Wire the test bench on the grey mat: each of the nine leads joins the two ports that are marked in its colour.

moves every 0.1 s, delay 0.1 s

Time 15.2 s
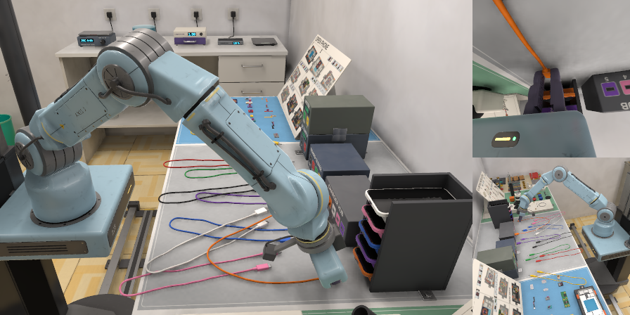C529 R549631374542591505489500599012e464537390

hold
hold
hold
R498492501
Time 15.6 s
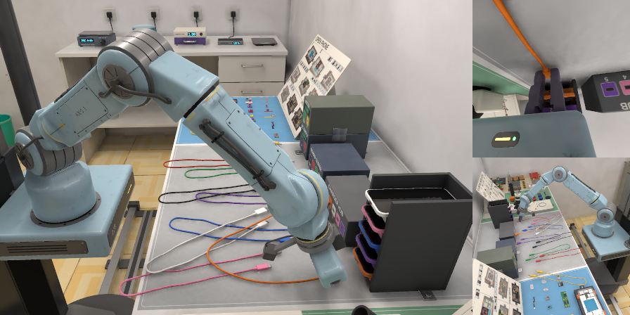C529 R549631374542591505489500599011e464537390

R497483502500501500500
R498480507500504500500
R501487512500506500500
R502493510
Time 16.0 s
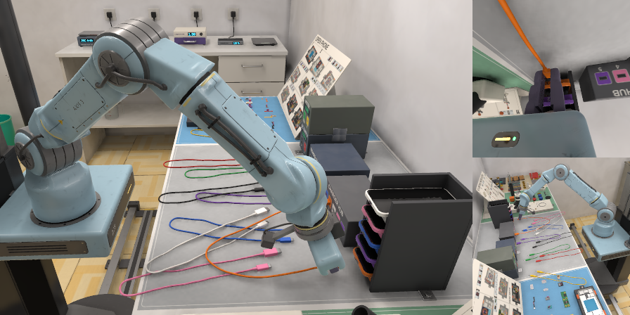C529 R548625376542591504493500600011e462533392

hold
hold
R500501500
hold
hold
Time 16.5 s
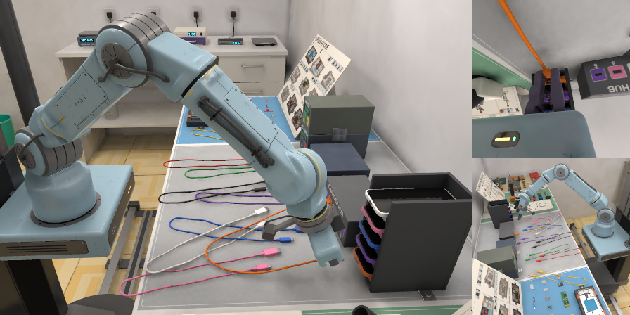C529 R548624378542591502495500600011e462531395

R505500497
R510499494
R511499495
R510499497
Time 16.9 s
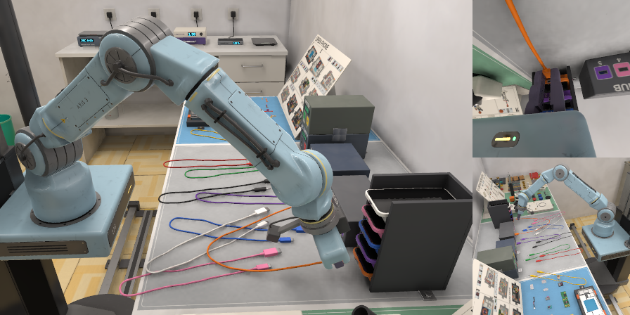C529 R551624376542591503495500600011e464534395

R508500499
R507500500
R506499500
R507500500
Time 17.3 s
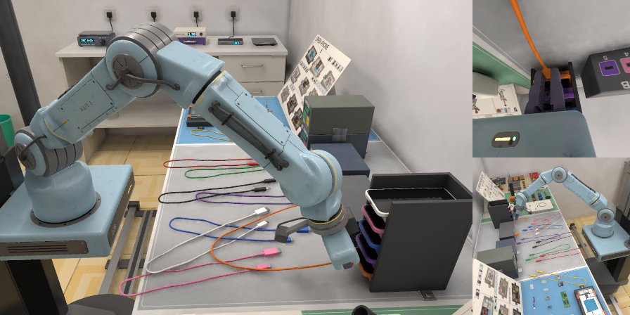C529 R554624376542591502495500600011e466536395

R508500501
R509500501
hold
R505500501499500499500
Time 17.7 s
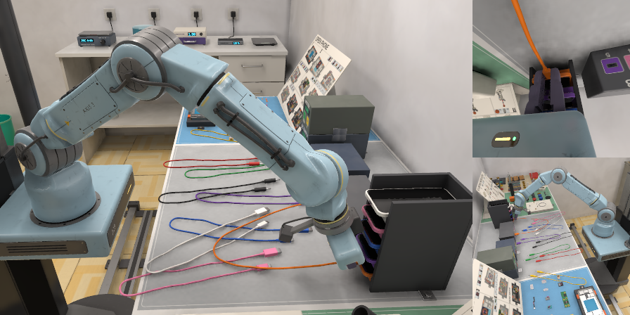C529 R556624376541591502495499600011e467537396

R503500500
R500500500
R499500500
hold
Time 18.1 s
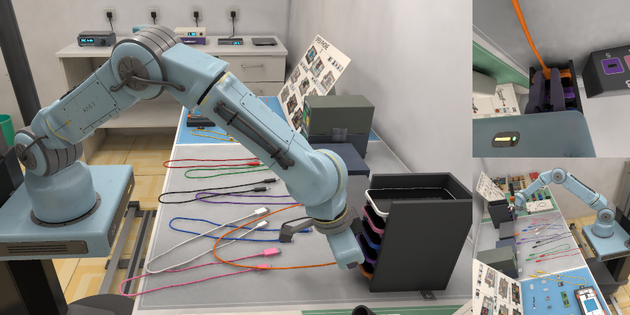C529 R556624376542591502495500600011e467537396

hold
hold
R500500500500500500510
R500500500500500500507
hold
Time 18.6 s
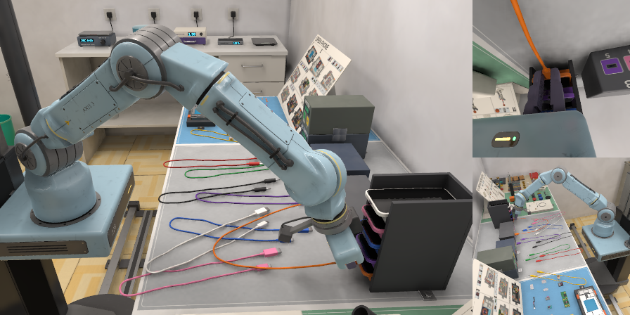C529 R556624376542591502495500600016e467536396

hold
hold
hold
R494488501
R487478505
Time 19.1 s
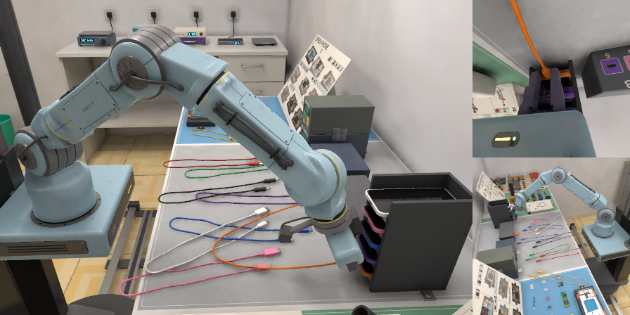C529 R555624376542591502495500600018e467536396

R480477517500499500500
R477485530500498500500
R475491539500497500500
R475497542500497500500
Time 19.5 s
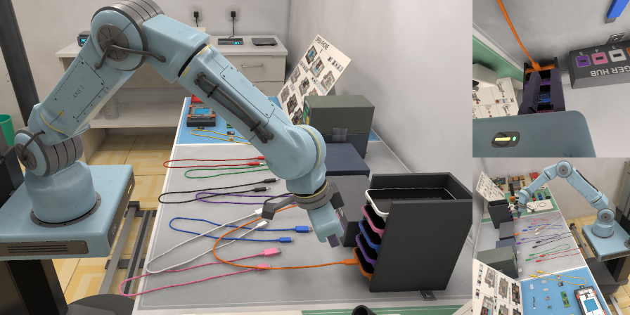C529 R545615388542591503493501600018e457523402

R478502542500497500500
R477504544500496501500
R477504542500496501500
R478504542501497500500
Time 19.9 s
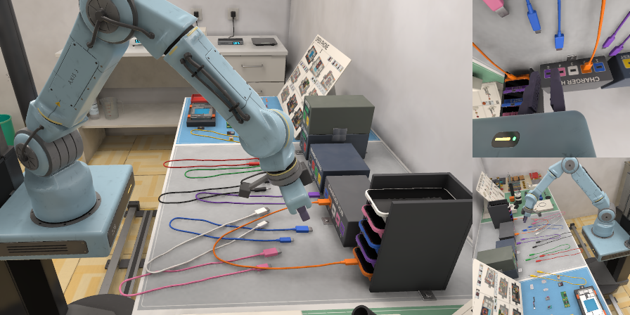C529 R536616404542591504488501599018e454517409

R477504543501496500500
R477504543500496500500
R477504543500497500500
R477504543500497500500
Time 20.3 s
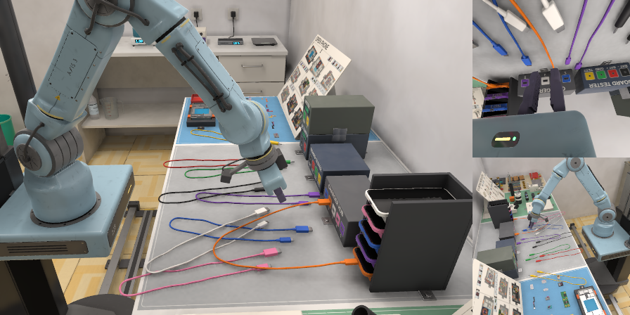C529 R525618425542591507483500598018e449511420

R477505541500497500500
R478505541
R480505536
R484504529
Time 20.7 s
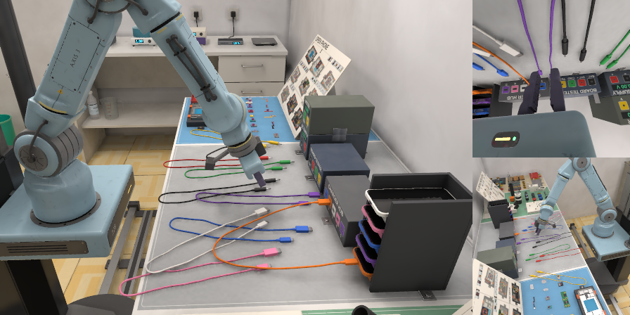C529 R515620442542590508480500598018e446508431

R491503516
hold
R500500500
hold
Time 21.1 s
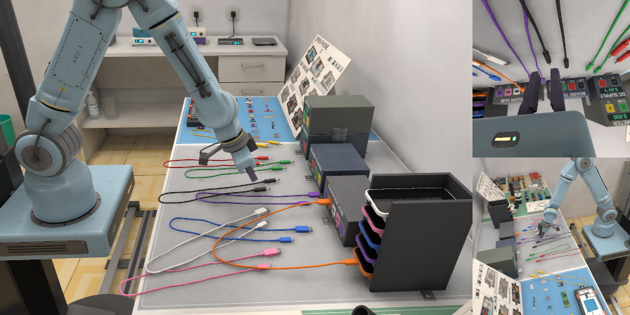C529 R512621446542591508480500598018e445507435

hold
hold
R504506501500501500500
R508513502500502500500
R509516502500502501500
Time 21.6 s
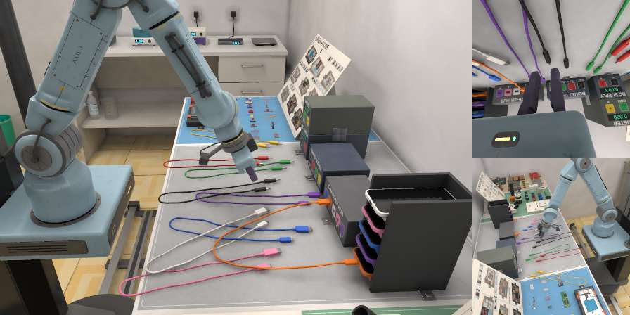C529 R513622446542591508481500598018e448509436

R506515501500502500500
R504512500
R502510501
R502509501
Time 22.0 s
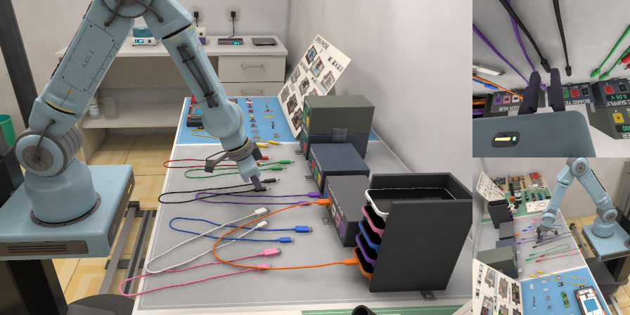C529 R516628447542591507483500599018e453513437

R501508501
R501507500
R501505500
hold
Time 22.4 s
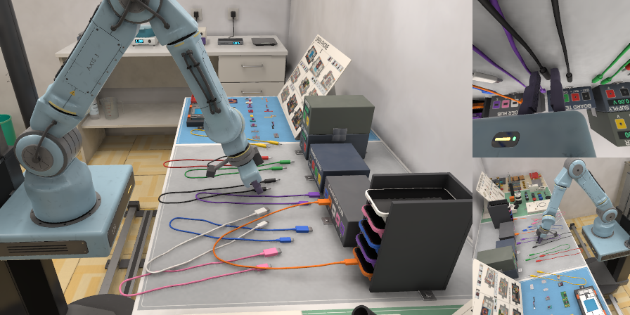C529 R516631447542591507483500599018e455514437

R501502500500500500482
hold
hold
hold
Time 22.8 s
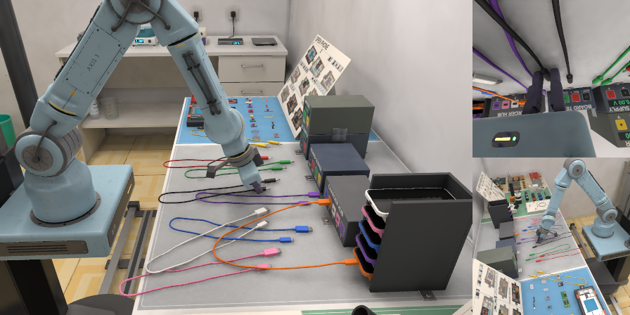C529 R516631447542591507483500599011e456514436

hold
hold
hold
hold
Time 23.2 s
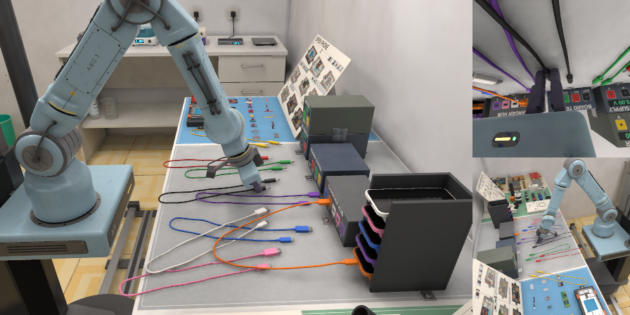C529 R516631447542591507483500599010e455514436

R498494497
R494487492500502500500
R486487485500507500500
R479494480500511500500
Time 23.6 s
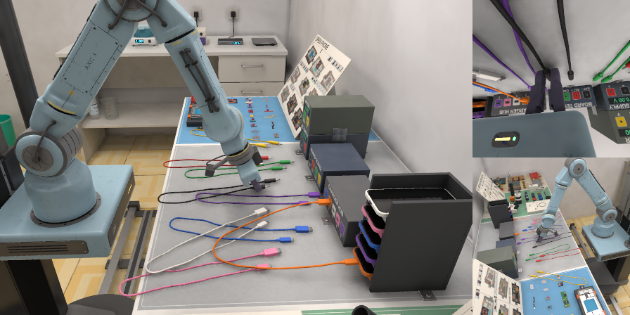C529 R515628445542591506486500599010e451511436

R476501481500510500500
R476506484500507500500
R481510491
R487509497500501500510
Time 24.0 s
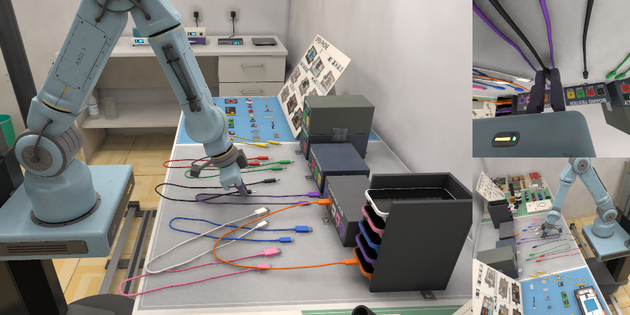C529 R505629437542591501499500600010e448509434

R493506500500500500506
hold
R500501500
hold
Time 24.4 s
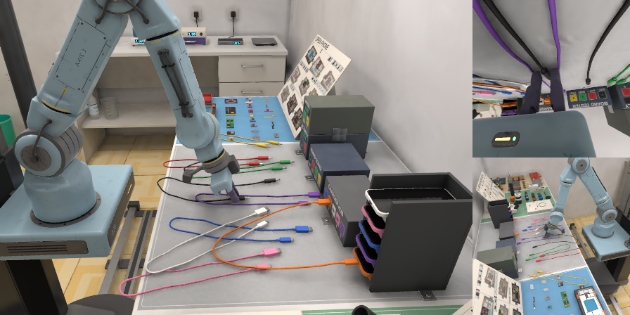C529 R502631437543590501499500600016e449510433

hold
hold
hold
hold
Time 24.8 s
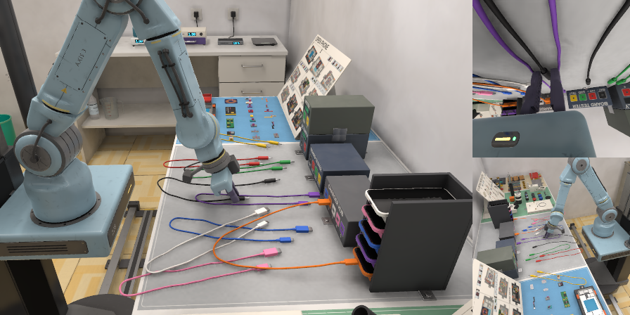C529 R502631437543590500499500600016e449510433

R500499500500500500503
R497488501
R498476501
R515473498
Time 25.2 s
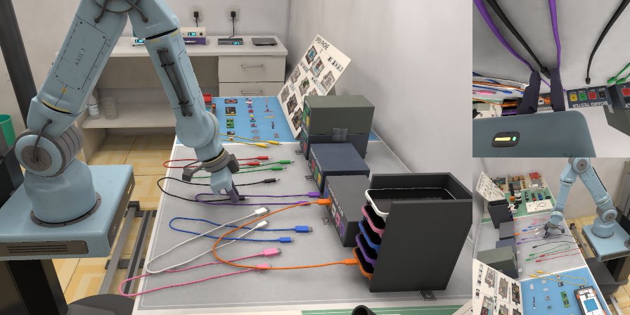C529 R502629437543590500499500600019e447508434

R535480495
R547488494
R549494494
R550499494500501501500
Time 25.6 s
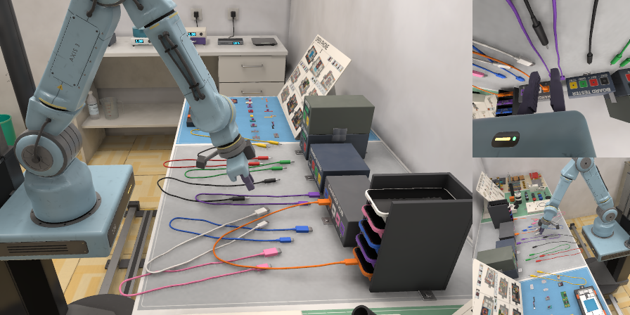C529 R516620435543590501499500600019e448509435

R549501495
R542503496
R534503497
R519502499
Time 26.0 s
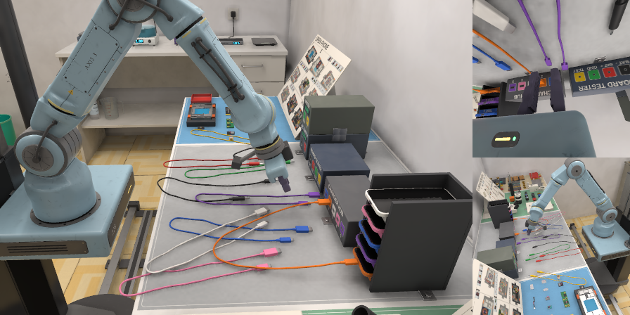C529 R535620433541591500499500600019e457515436

R506500500
hold
hold
hold
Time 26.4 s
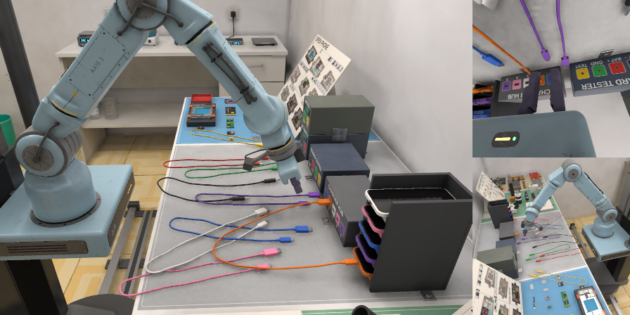C529 R539621433542591500499500600019e459517436

R503507500
R506515500500499500500
R507518500
R505517500
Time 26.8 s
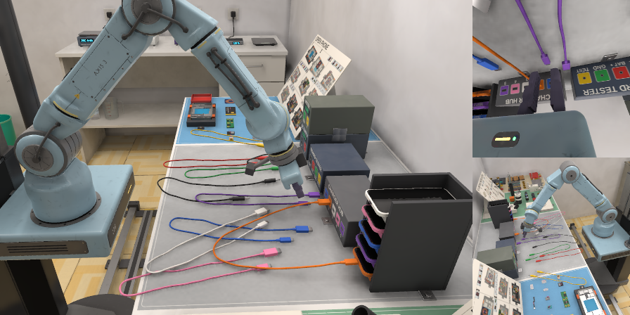C529 R541626433542591501498500600019e463521435

R504515500
R503513500
R502509500
R501506500
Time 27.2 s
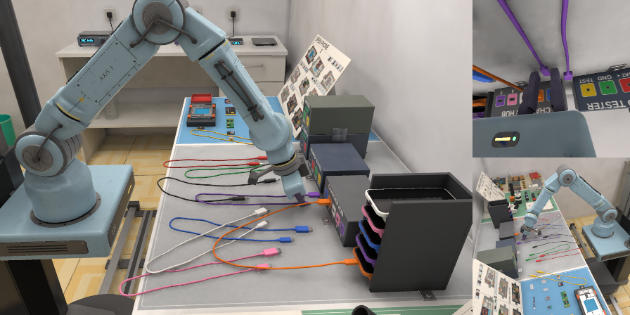C529 R543631433542591501498500600019e466524435

hold
hold
R500502500500500500482
hold
hold
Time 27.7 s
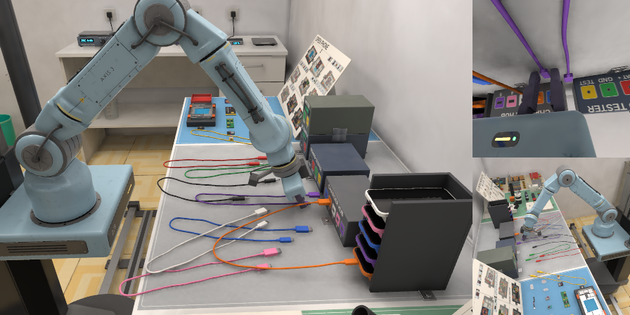C529 R543631433542591501498500600019e467524435

hold
hold
hold
hold
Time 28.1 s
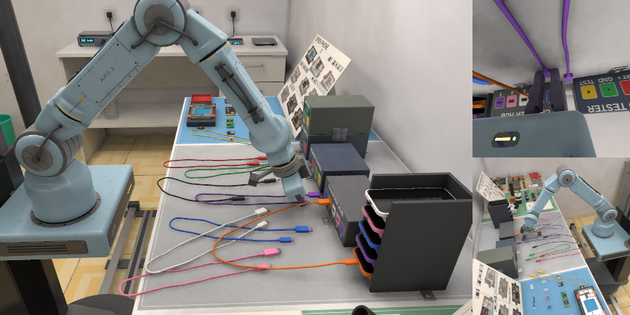C529 R543631433542591501498500600011e467524435

hold
R498487500
R495471500
R494456500
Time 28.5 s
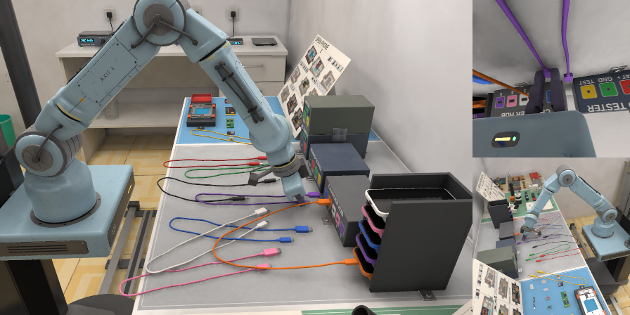C529 R543630433542591501498500600011e466523435

R495449500
R495446500
R494447499
R494448498e472481505
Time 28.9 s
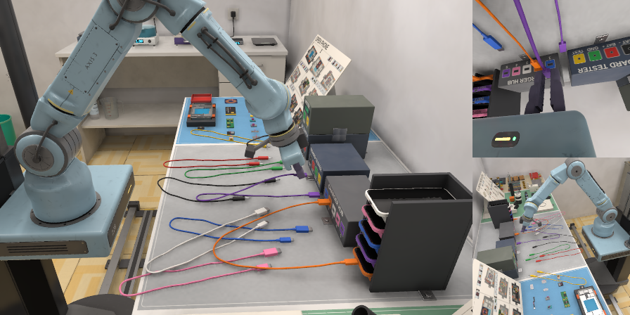C529 R540606433542591501498500600011e451511437

R494448497500499500500
R494447497
R493447496
R492447496
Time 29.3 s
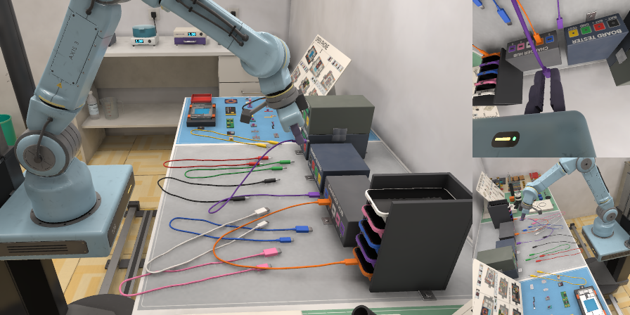C529 R537586432542591501497500600011e442505437

R492449494
R492451487
R492456479500499500500
R494470466
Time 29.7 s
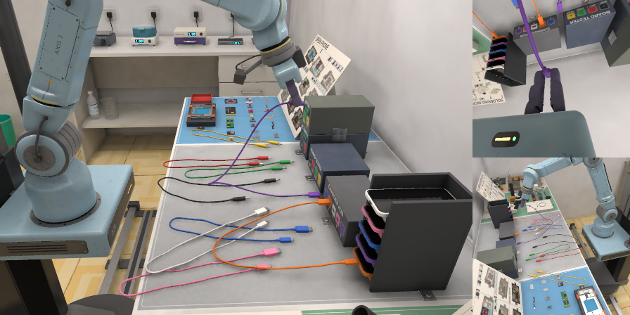C529 R533560428542591501497500600011e431500435

R496485454
R500503450
R502515451
R504525455500499500500
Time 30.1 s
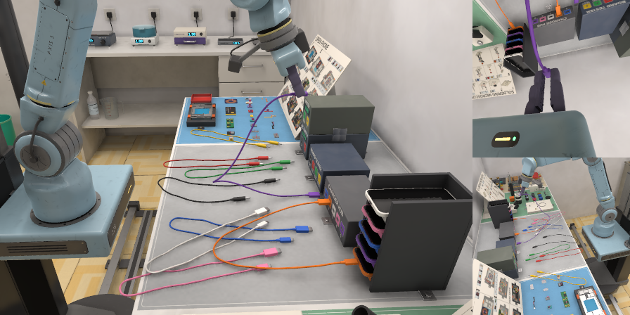C529 R532556408542591502496500600011e433502428

R507532459
R510540466
R512544474
R514547482
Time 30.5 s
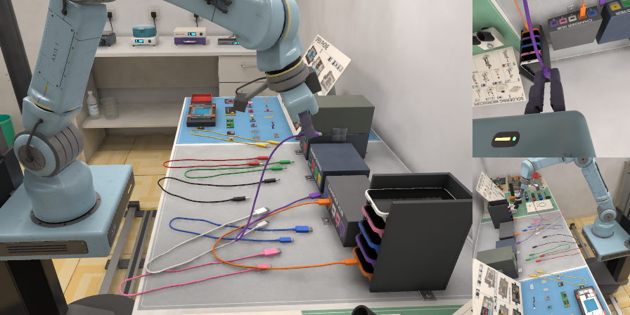C529 R535569393542591502495500600011e440505422

R515548487
R515549489
R514550487
R514549486
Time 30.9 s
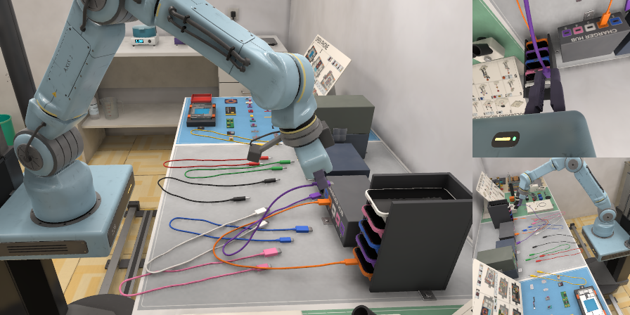C529 R542590386542591502495500600011e451513416

R512547484
R510544485
R508536488
R504520494
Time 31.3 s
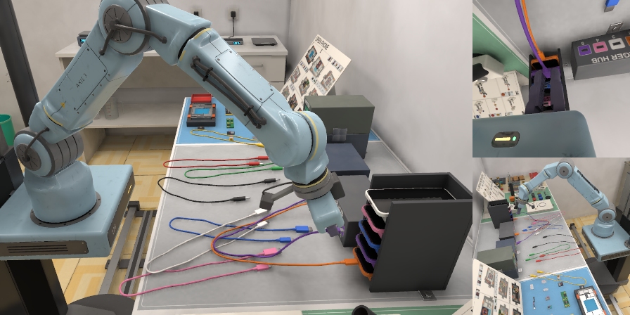C529 R548613379542591502496500600011e463526407

R502506498
R500499500
R500500500500499500500
hold
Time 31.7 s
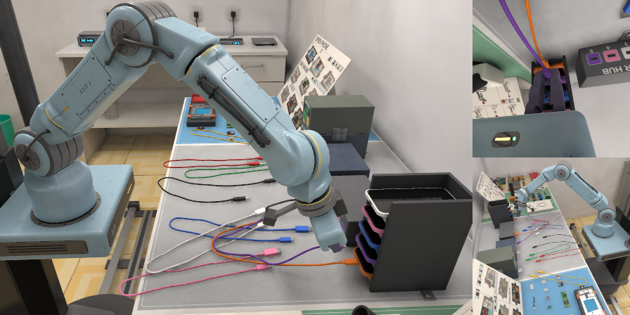C529 R548616378542591502496500600011e463527406

hold
hold
R505499497
R510498493
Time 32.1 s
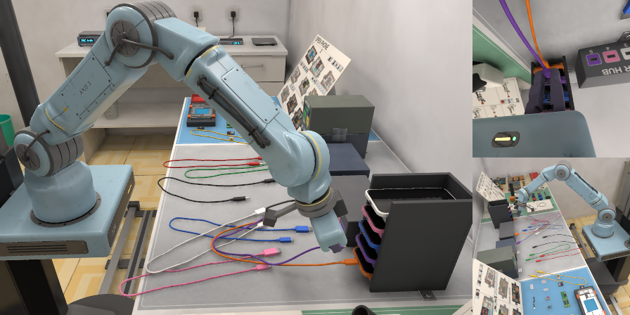C529 R548616378542591502495500600011e463527406

R512499494
R509499498
R507499500
R507500500
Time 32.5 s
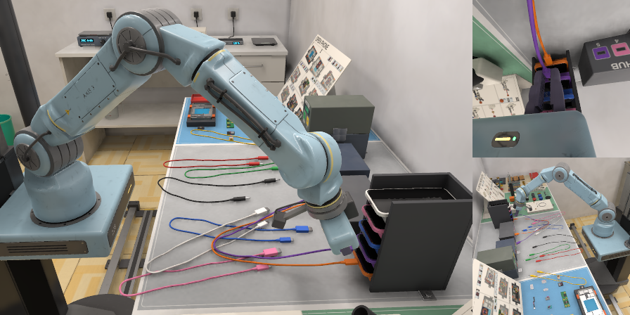C529 R553615376542591502495500600011e466531405

R507501500
R507500500
R508500501
R509501501
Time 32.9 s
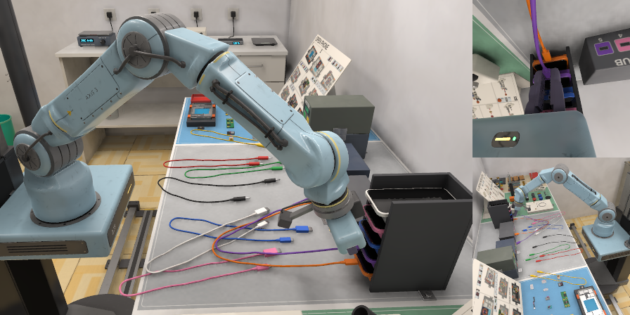C529 R555615376542591502495500600011e468532405

R507501501
hold
R503501500
R500501500
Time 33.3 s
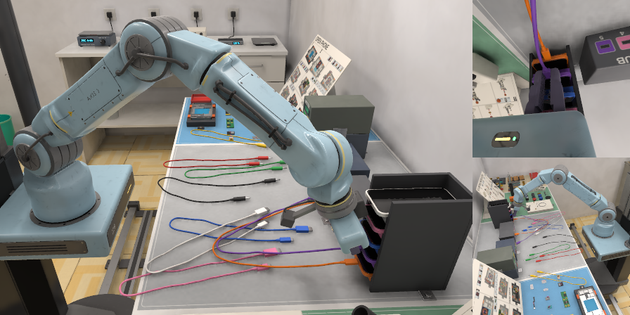C529 R556615376541591502495500600011e468533405

R499501500
hold
hold
R500500501500500500510
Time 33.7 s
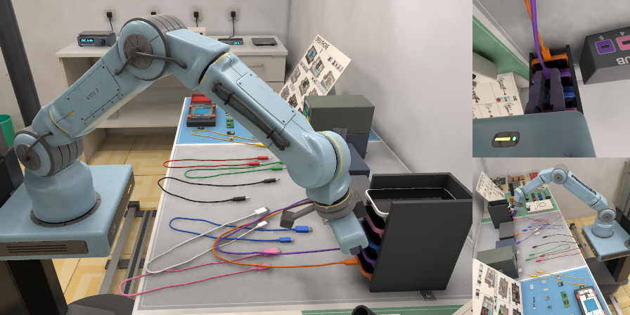C529 R556615376543590502495500600011e468532405

R499500501500500500507
hold
R500500499
hold
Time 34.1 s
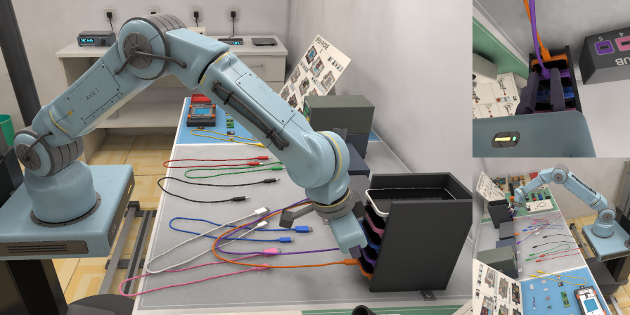C529 R556615376543590502495500600021e468532405

hold
hold
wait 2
R494488501
R486479504e487481510
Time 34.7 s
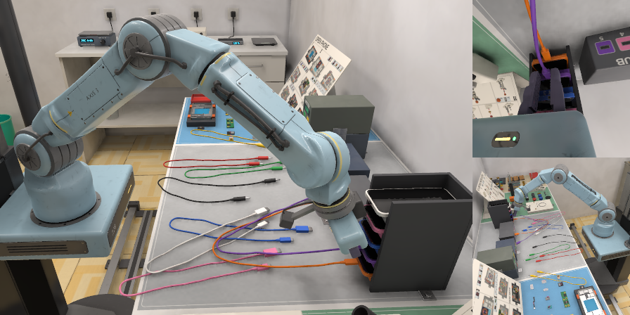C529 R556615376543590502495500600018e468532405

R474482513500502500500
R466495523500503500500
R464506529500504500500
R466514530500505501500
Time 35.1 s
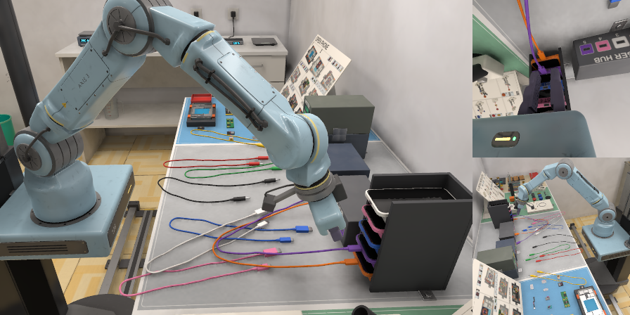C529 R544610383543590501498500600018e458519412

R468519532500505501500
R468519530500504500500
R471517526501502500500
R476515521501501501500
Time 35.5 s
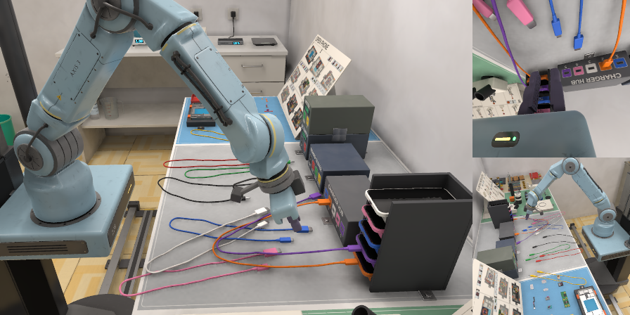C529 R531616394543590498504500600018e453515417

R487508511
R496503505
hold
hold
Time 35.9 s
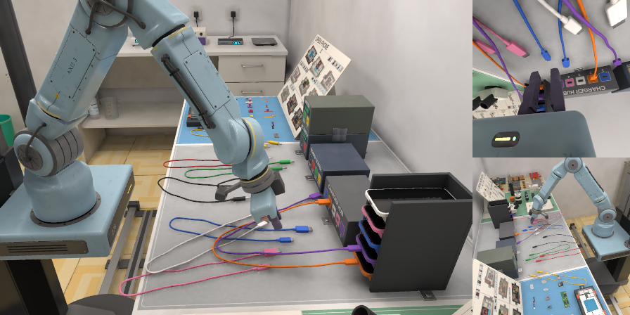C529 R525620400542591498505499600018e451513417

hold
R504508499500497500500
R507515499500494500500
R507518499500493500500
R505516500500494500500
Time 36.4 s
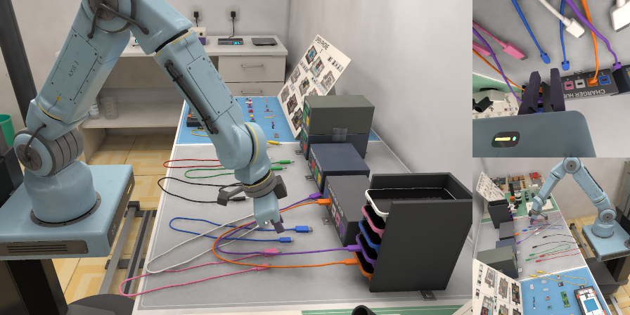C529 R526625400542591501500499600018e454517412

R504515499
R503514499500499500500
R502509501
R501505500
